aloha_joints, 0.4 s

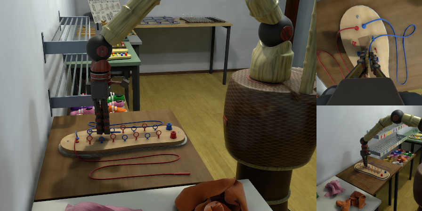R joints -19 38 27 67 0 48 24, 691 228 57, 0 -1 -100, -8 -100 1, 3. Torso joints 202. Camera 576 1277 556, -6 -93 -37, -100 7 1
[-0.333, 0.660, 0.479, 1.165, -0.007, 0.832, 0.418, 0.02, 0.202]

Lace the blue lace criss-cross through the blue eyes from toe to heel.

[-0.384, 0.647, 0.461, 1.160, -0.008, 0.870, 0.508, 0.00, 0.202]
